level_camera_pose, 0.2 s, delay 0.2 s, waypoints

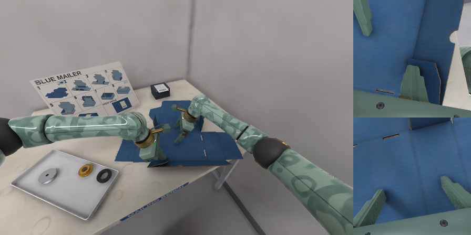R 1 479 412, -48 88 -1, -3 0 100, 99. L -58 454 259, 39 92 1, 3 0 -100, 0. Base. Head 0 42. Camera 497, 0 67 74, 100 0 0
R500620353452588499497500600099 L485613315539592501503500400000 B500500500 E500500

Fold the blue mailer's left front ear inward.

R500624352454589498497501600099 L491610328539592501503499400000 E497501
